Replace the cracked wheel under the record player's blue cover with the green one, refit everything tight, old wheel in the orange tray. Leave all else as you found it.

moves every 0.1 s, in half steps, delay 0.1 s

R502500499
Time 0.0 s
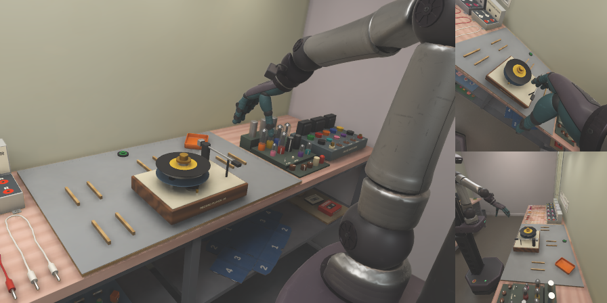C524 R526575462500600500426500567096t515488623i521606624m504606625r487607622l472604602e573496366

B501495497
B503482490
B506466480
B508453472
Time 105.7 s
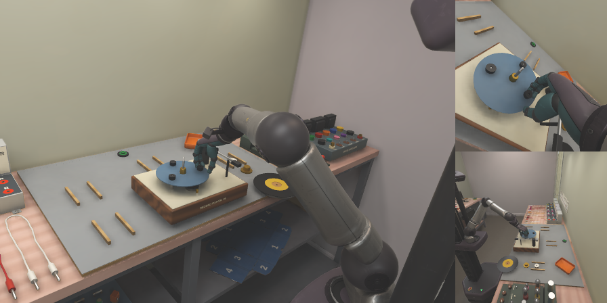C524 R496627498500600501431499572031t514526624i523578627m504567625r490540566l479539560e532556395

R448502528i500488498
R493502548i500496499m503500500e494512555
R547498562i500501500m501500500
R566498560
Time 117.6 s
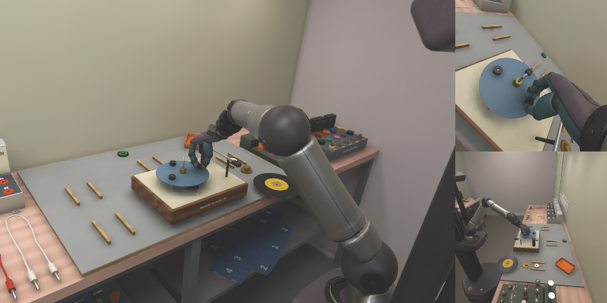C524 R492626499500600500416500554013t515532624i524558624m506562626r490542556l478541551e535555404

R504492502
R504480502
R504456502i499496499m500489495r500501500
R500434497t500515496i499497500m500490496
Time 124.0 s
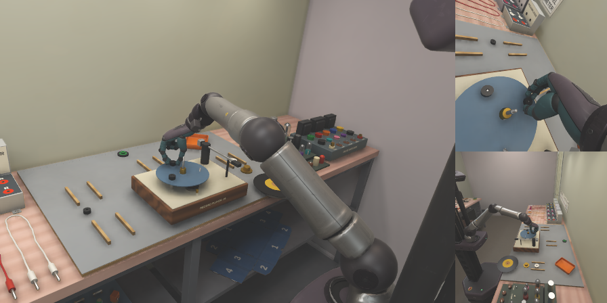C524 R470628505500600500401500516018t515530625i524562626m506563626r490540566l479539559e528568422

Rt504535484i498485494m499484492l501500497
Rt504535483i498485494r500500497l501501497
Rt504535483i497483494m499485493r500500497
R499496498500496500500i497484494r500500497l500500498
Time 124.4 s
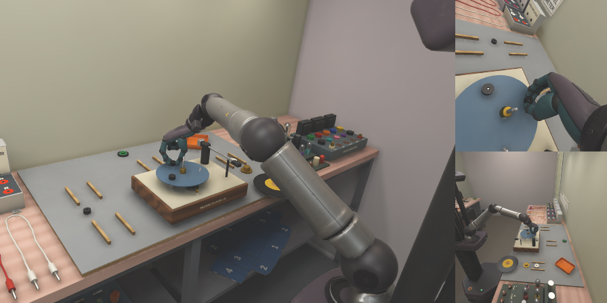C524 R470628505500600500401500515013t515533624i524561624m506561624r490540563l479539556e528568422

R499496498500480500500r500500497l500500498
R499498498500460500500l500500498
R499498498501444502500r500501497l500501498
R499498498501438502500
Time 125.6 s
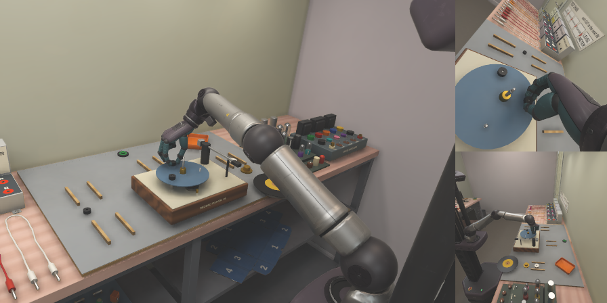C524 R470628506500600500408500461012t516533624i524560624m505560624r490543556l478541551e532578440

R499496496500534500500t500509498i499496499m500496499
R499496496500562500500t500499500i500501500m500501500r500499500
R500496497500560500500t500497500i500503500m500503500
R501496502t501497499i500505500m500505500
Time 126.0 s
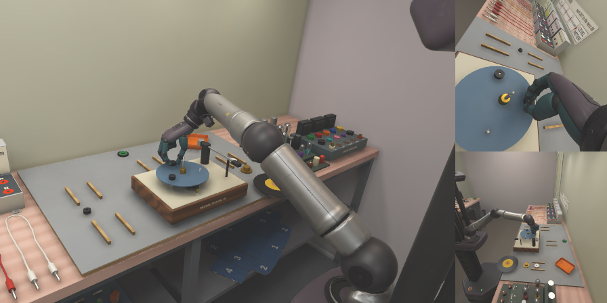C524 R470628505500600500403500475015t516531624i524561625m506561625r490543556l478541551e531574435

R499496524
R501496541i500501500m500501500
R520498533
R538500505t499499500i500501500m500501500r500498502l501498502
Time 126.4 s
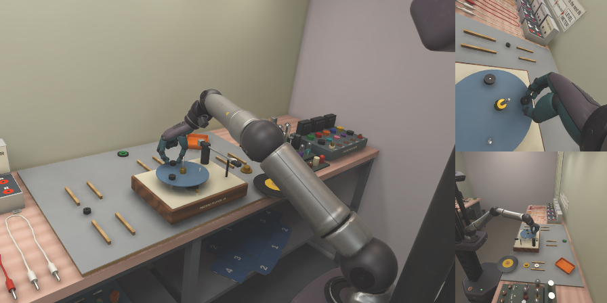C524 R469627508500600500400500490023t516528624i524565625m506565625r490542556l478541551e530574433

R540496451t499498501r500499506l501498505
R525498411i500499500r500499506
R488500417i500491499
R455502452i499490499r500500502l500500501
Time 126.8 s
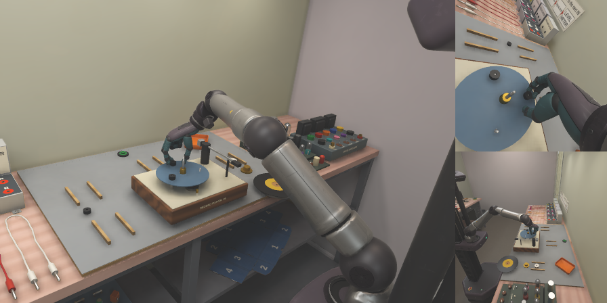C524 R473627505499600501400499491032t516526624i525574626m504572626r490541561l479539555e531568428

R446500511i500498500m501493499l500500501
R460502549i500501500m501499500r500500502l500500502
R483500577m501501500r500500502
R502498584r500500502l500500502
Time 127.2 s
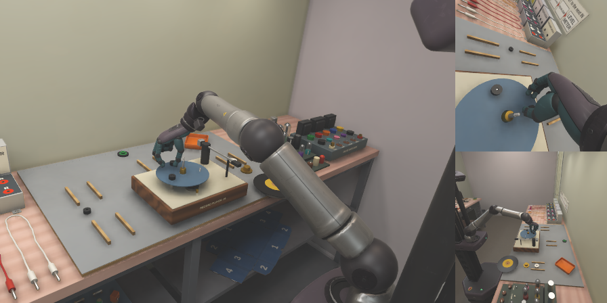C524 R466628502501600500400501490026t518525625i524566625m506566625r490541563l478539557e528571428

R535500557t490505499
R561500504t489511498
R564496436501500502500t497503499l501500501
R540492399t500501500r500500501
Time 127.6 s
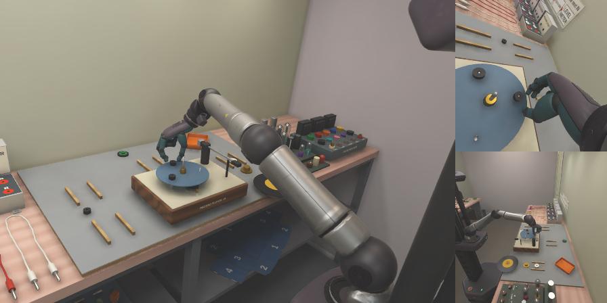C524 R470628512501600500400500491026t515526624i524567625m507567625r490541565l478539559e531576437

R489498412
R456500453t501499501i499491499
R445500512i499498500m500494499
R459504550m500499500
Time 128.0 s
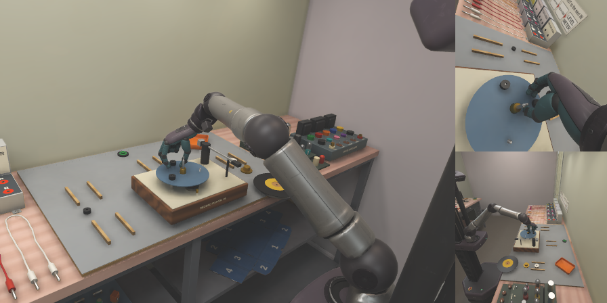C524 R471627499500600501400500491026t515527624i524567625m507568625r490541566l479539559e530567423

R483500577i500501500
R502498584t497501499
R535500557t490505499
R560500507t489511498
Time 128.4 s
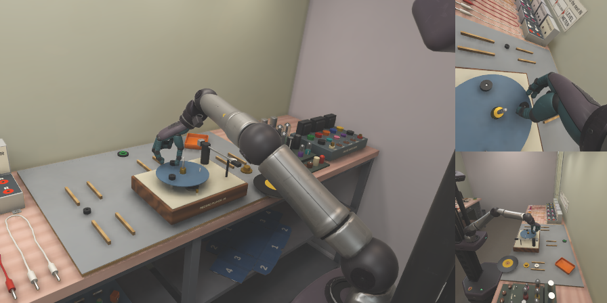C524 R466627508501600500400501491035t524517626i523567625m507567625r490541566l479539559e529576435

R564496436t497503499
R540492399t499500500e505416400
R489498412t501499500
R456502453i500491499
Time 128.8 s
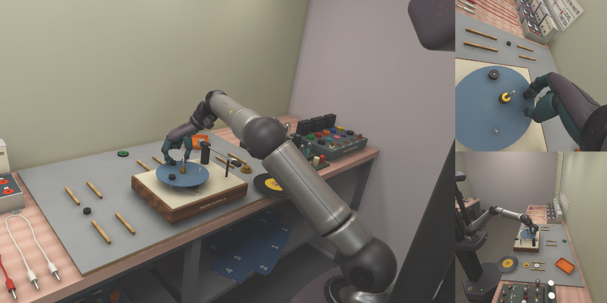C524 R473627505499600501400499491032t514527624i524574626m505573626r490541566l479539559e531568428

R445500512i500498500m500494499
R459502550m500499500
R483500577i500501500
R502498584
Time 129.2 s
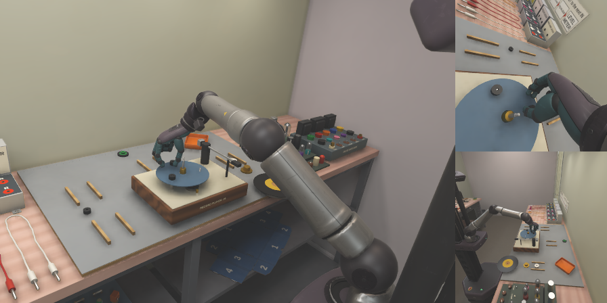C524 R466628502501600500400501491026t517525624i524566625m506567625r490541566l479539559e529571428

R536500559t490504500
R560500507t487512499
R564496436t497504500
R540492399t500501500
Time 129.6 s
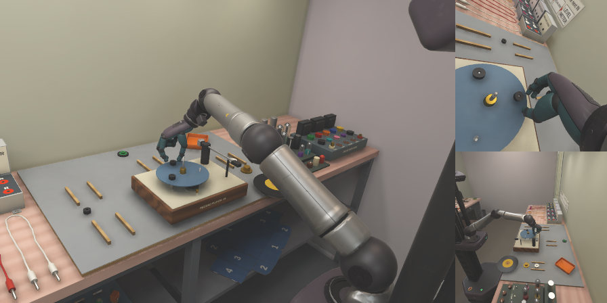C524 R470628512501600500400501491026t515526624i524567625m506567625r490541566l479539559e531576437

R491498414
R454502455t501499500i500492499
R445500512i500498500m500494499
R459502550m500499500
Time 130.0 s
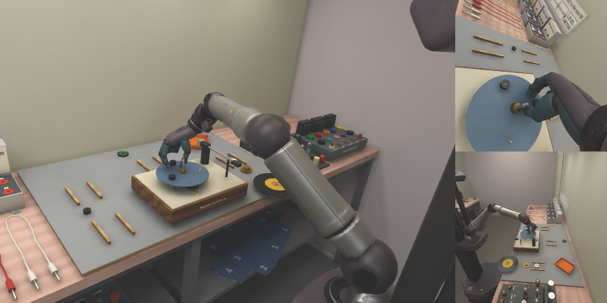C524 R471627499500600501400500491026t515527624i524567625m506568626r490541566l479539559e530566423

R484500578i500501500
R502498584
R536500559t490504500
R560500507t486512498
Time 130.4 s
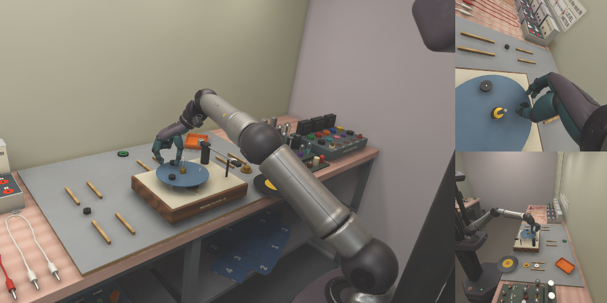C524 R466627508501600500400501491036t526517626i524567626m506567625r490541566l479539559e529576435

R565496438t496504499
R540492399t499501500
R491498414t501499500
R454502455i500491498
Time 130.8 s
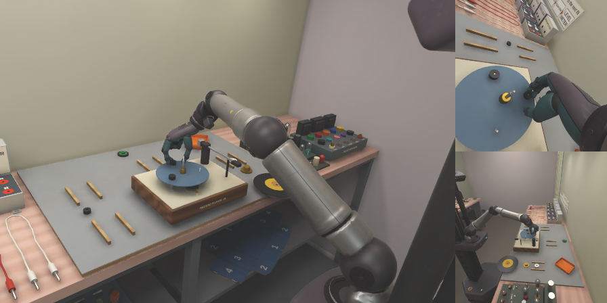C524 R473627505499600501400499491032t513527624i524574627m505574627r490541566l479539559e531568428

R445500512t501499500i500498499m500494498
R459502550m500499499
R483500577i500501501
R502498584t497501500
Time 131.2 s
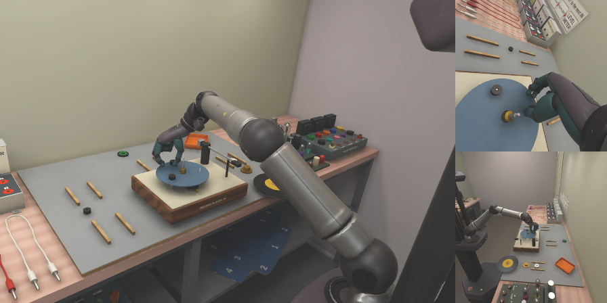C524 R466628502500600500400500491026t518525625i524567625m506567625r490541566l479539559e528571428

R536500559t490504499
R560500507t487512499
R564496436t497504500
R540492399t500501500
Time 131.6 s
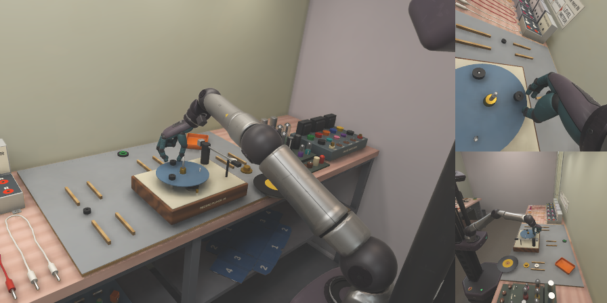C524 R470628512501600500400500491026t515526624i524567626m506567625r490541566l479539559e531576436

R489498412
R454500455t501499500i499492498
R446500514i500498499m500494499
R461502550m500499500
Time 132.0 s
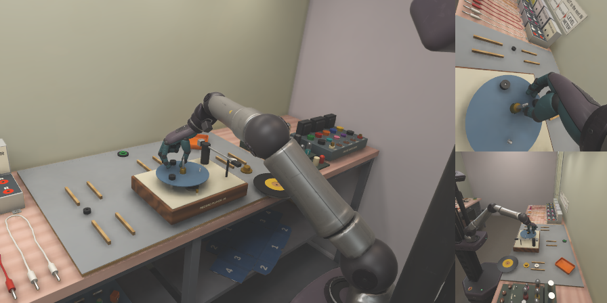C524 R471627499500600501400500491026t515527624i524567626m506568625r490541566l479539559e530567423

R485500575
R501498582i500501500
R533500558t490504499
R559502505t489510498
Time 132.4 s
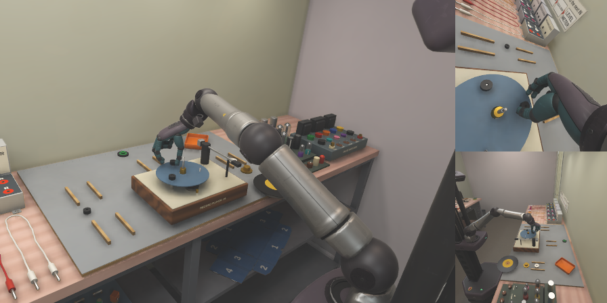C524 R466627508501600500400501491034t523518626i524567625m506567625r490541566l479539559e529576435

R565496438t498503499
R540494399
R489498415t502500500
R456502453i499494499
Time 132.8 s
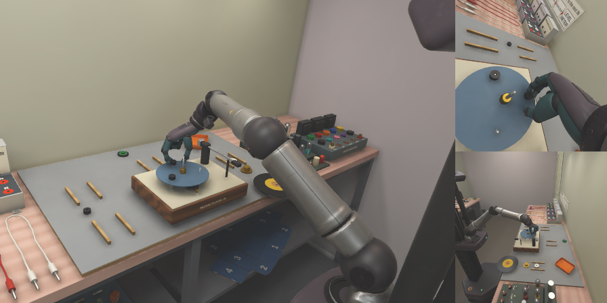C524 R473627504499600501400499491031t514527624i524572626m506575627r490541566l479539559e531568427

R450500490i500498500m500496499
R467502501m500499500
hold
Ri500501500
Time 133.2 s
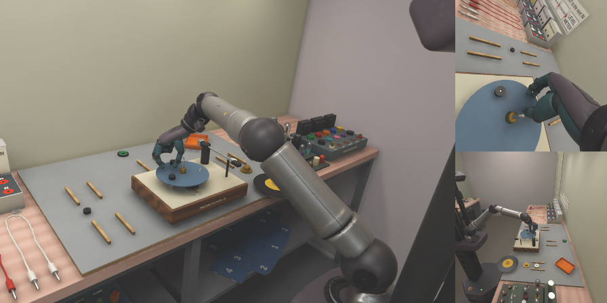C524 R467628499500600500400500491025t515527624i524567625m506567625r490541566l479539559e528569424

hold
R503498503
R499498524
R496498548
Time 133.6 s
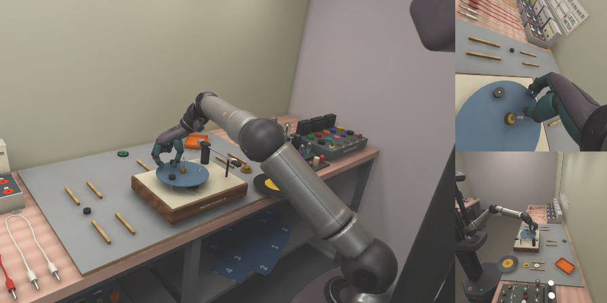C524 R466628499500600500400500491025t515527624i524568625m506567625r490541566l479539559e528569424

R496498576
R504500586t497500500
R536500559t490501500
R561504511t484510499
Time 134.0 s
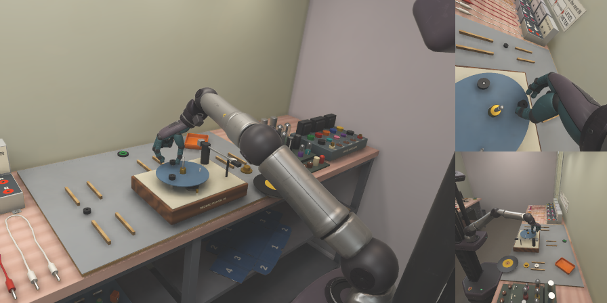C524 R466627510501600500400501491032t522520625i524568625m506567625r490541566l479539559e529576434

R562498437
R539494397t499501500e503416398
R489498415i500494499
R455500459
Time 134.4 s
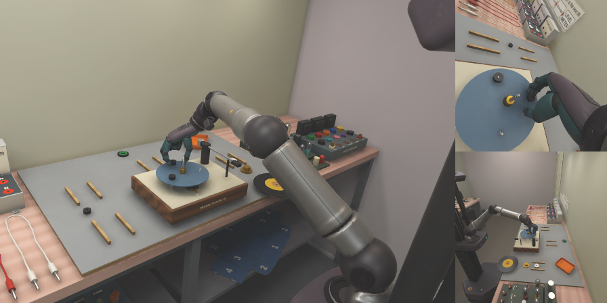C524 R473627502499600500400499491030t514527624i524570625m506574627r490541566l479539559e531568427

R445500515m500496499
R460502549m500499500
R485500575
R500498581
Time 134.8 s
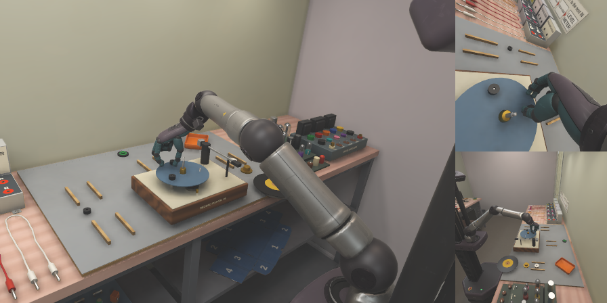C524 R466628503501600500400501491029t521523625i524567625m506567625r490541566l479539559e529571428

R515500540t490506499
R528500477498502501500t496507499i500501500m500501500
R530494449501520502500t500501500
R520492462501540502500
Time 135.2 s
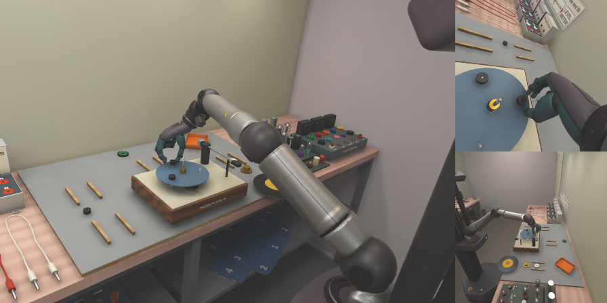C524 R468628508500600500400500492026t514526624i524567625m506568625r490541566l479539559e530575435

R509498489500558500500
R504498499500560500500t500506500i500495500m500494500
R503498500500542500500t500502500i500498501m500499500
Rt501508498i500498499m500496498r500500499l500500499
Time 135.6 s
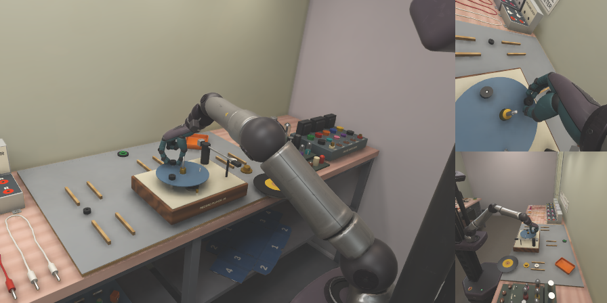C524 R469628505500600500403500523022t515529625i524565625m506565626r490541566l479539559e528568421

Rt500501500i500495500m500495500r500499500l500499500
R503500500t500499500m500496500l500500501
Rm500499500l500500501
Rt500501500i500497500
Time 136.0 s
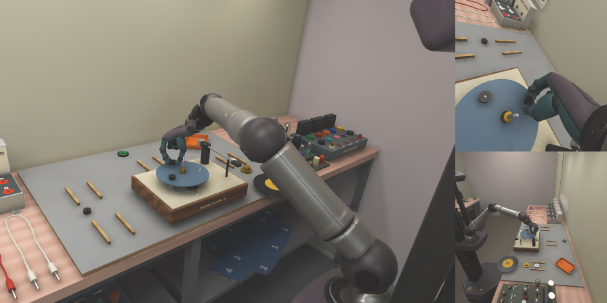C524 R469627505500600500404500528018t515529624i524561625m506562625r490540566l479539560e527567419

Rt501508498i499498499m500497499r500501499l500500499
R503498500500496500500t501513496i499496498m500494498r500500497l501500497
R503498500500480500500t501515496i499494498m500493498
R503498500500464500500r500500497l501501497
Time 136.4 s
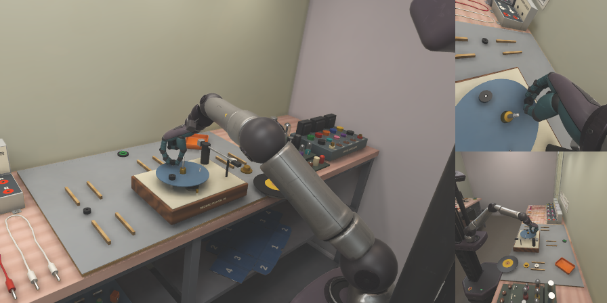C524 R470627505500600500404500526015t515531624i523560625m507561625r490540564l479539558e527567419

R503498500500450500500r500500497l501500497
R503496500500446500500t500510497i499495498m499495498r500500497l500500498
R503496500500444500500r500500497l500500498
R502496499498446501500t500511497m499494498r500500497l500500498
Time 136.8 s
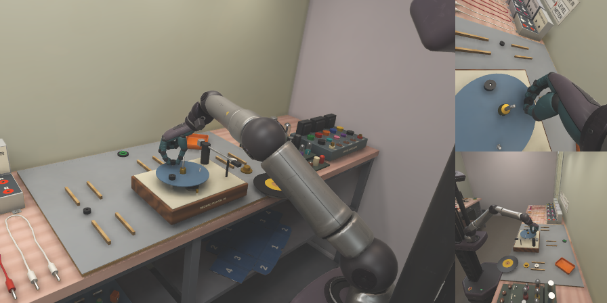C524 R470627505500600500400500498014t515531624i524559625m506561625r490540561l479539555e529569426

R503494500498452501500t501514496i499495498m500494497l500501498
R503494500498456501500t501516495i499494498m500493497r500501498l500501498
R502494499500458500500
R502494499500460500500t501513496i499495499m500494498l500501499
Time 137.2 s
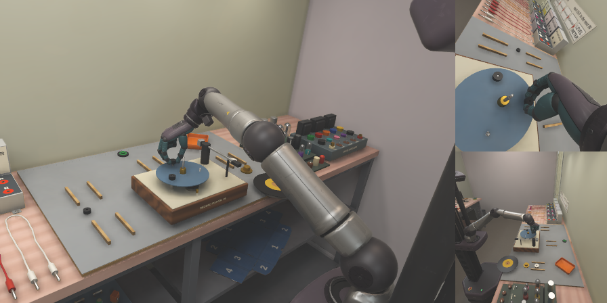C524 R469627505500600500405500470014t515531624i524559625m506560625r491540558l479540552e531575436

R503496497500472500500t500511497i499496499m500496498r499501499l500501499
Rm500495498
Rr499501499l500501499
Rr500502499
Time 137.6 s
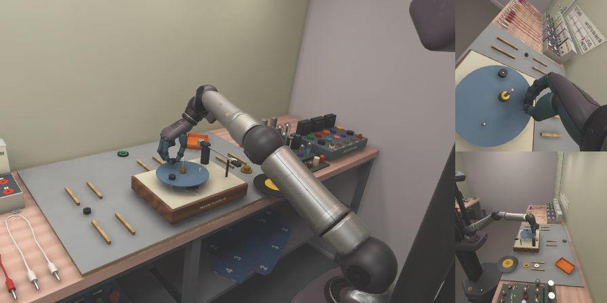C524 R470626505500600500410500456014t515531624i524560625m506561625r490541557l478541551e533580442

hold
R503498500
R503490500
R502480499
R492462491500506500500
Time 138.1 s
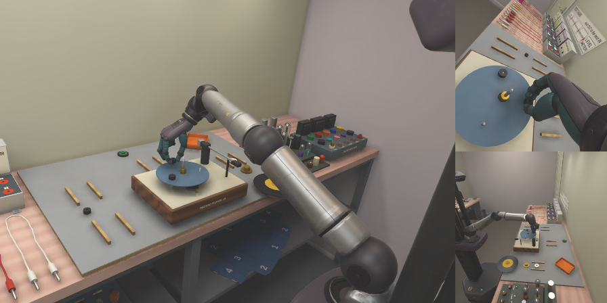C524 R470625505500600500410500456014t515531624i524560625m506561625r490543556l478542551e533580443

R478448480500514500500
R443454454501532502500
R410472429501548502500
R386490410500562500500
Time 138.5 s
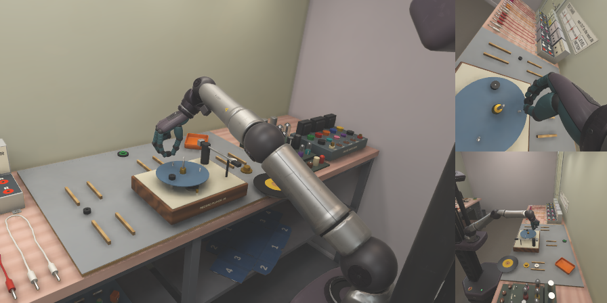C524 R464618501500600500406500466014t515531624i524560625m506561625r490543556l478542551e532577440

R377496402500568500500t500512497i499495498m499493497
R374498402500570500500t500514496i499494498
R375506404501568502500t501516495m500492496
R383534410501560502500i499493498
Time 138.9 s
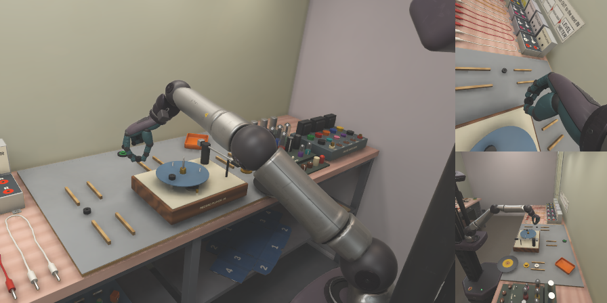C524 R442618485501600499400501505014t515531624i524560625m506561625r490543556l478542551e523572419

R398568418501548502500
R425602438501532502500
R450618456t501513496i499495498m499493497
R473612473t500510498i499496499m499494498e475540476
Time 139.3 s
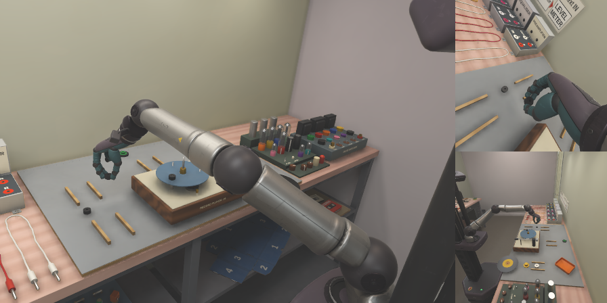C524 R425630471500600500405500531014t515531624i524559625m507561624r490543556l478542551e515578404

R484592484t500510497e482530491
R492566491
R498552494
R500544497
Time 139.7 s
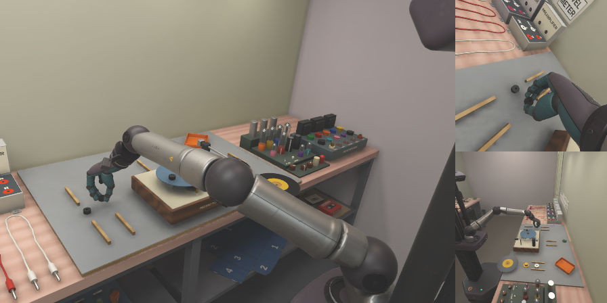C524 R422646469500600500405500532014t515531624i524560625m506561625r490543556l478542551e512584400

R502540499
R503526500
hold
hold
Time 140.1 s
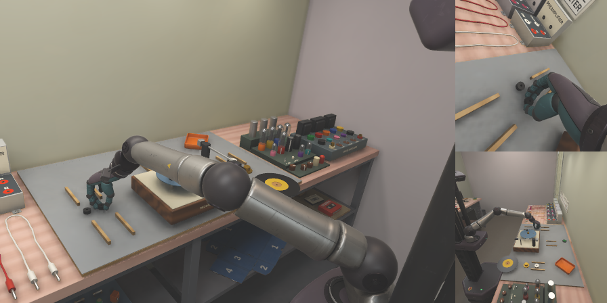C524 R422652468500600500405500532014t515531624i524560625m506561625r490543556l478542551e510586400

hold
R503500500
hold
R503500500500502500500t500505499i500498499m500497499
R503498500500504500500t500501500i500500501m500499500
R503498500500506500500t500498500i500502500m500502500
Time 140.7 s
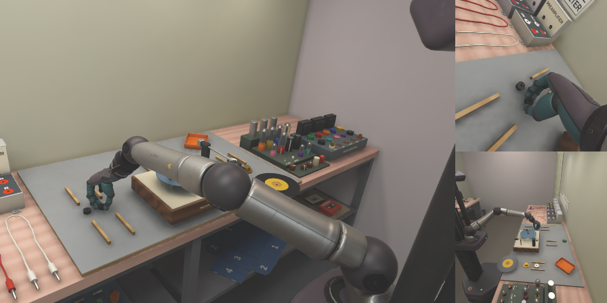C524 R422652468500600500405500532014t515531624i524560625m506561625r490543556l478542551e510586400

Rt500496500i500504500m500504500
Rt500492500i500511499m500509500r500499502l500499501
Rm500508500r500497503l501497503
R503482500t500497500i500506500r500498506l500499504
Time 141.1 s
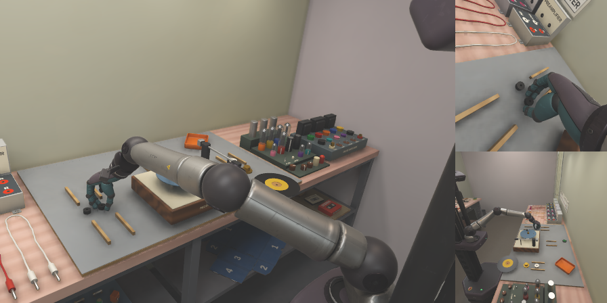C524 R422652468500600500406500535024t515526624i524565625m506566625r490543556l478542551e510587399

R503458500r500499504l500499503
R503426500l501499505
R504398499r500500502
R503388497r500500502l501500504
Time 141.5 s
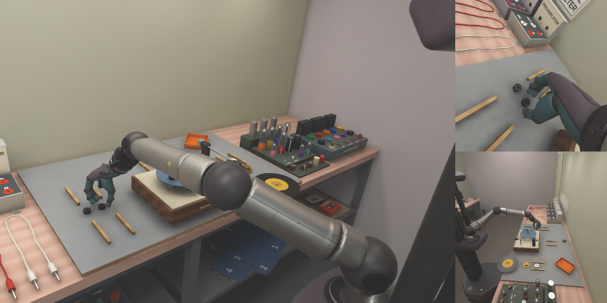C524 R422647469500600500406500535033t515523624i524571625m506571625r490540562l478539556e511585399

R504396499r500500502l500500502
R518420503500498500500r500500502
R546448511r500500502
R583466522500494500500r500500502
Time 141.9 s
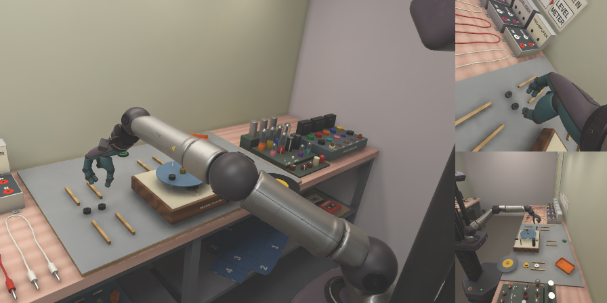C524 R422630468500600500406500534033t515523624i524571625m506571625r490540564l479539559e513580401

R618472529500492500500
R643470537500490500500
R657468538500490500500e569414495
R658468540499490498500
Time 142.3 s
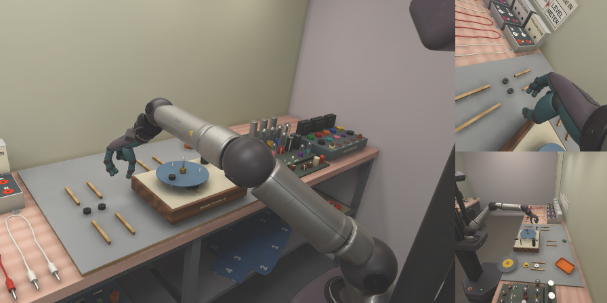C524 R439624473500600501405499531033t515523624i524571625m506571625r490540566l479539560e520569397

R653470536499490498500
R631484532499492498500
R597506523500494500500
R560530515
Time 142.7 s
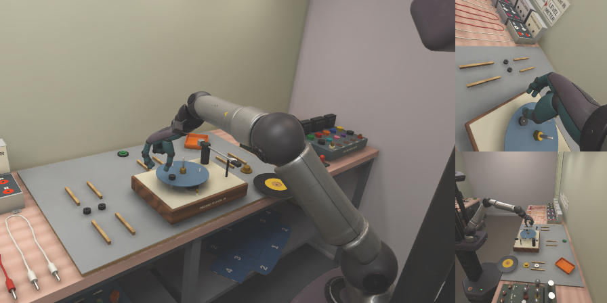C524 R465620480499600500403499525033t515523624i524571625m506571625r490540566l479539560e532556398

R529548507500500500500
R511546501t500512500i500488500m500489500
R504532499499500498500
R503512500500498500500t500505500i500495500m500495500
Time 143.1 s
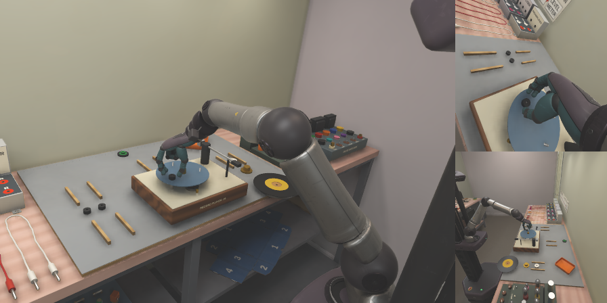C524 R472626481499600500403499524028t515525624i524568626m506568625r490540566l479539560e534555399

R503502500500498500500t501508497i499498498m500499498r500500499l500500499
Rt503522491i498493496m500493495r500500497l501500498
Rt505535484i497486494m499486493l501500497
Rt504534484i498485495r500500497
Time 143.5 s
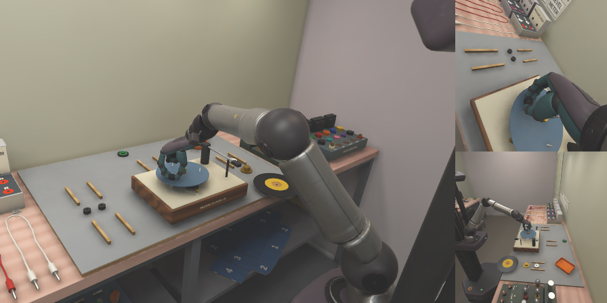C524 R472628481500600500403500524015t515532624i523561624m506562624r490540565l479539559e533555400

Rt504534484i498484494m499485494r500500497l501500497
R498498501500490500500r500500497
R498498501500468500500r500500497l500500498
R500498500500450500500r500500497l500500498
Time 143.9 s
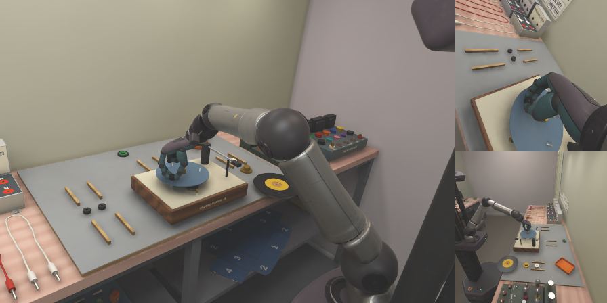C524 R473628481500600500403500522012t515533623i524560624m504560624r490540561l480539555e533555400

R500498500501438502500
R500498500501434502500t502534483m501488494r500501498l500501498
R500498500498434501500
R500498500498446501500
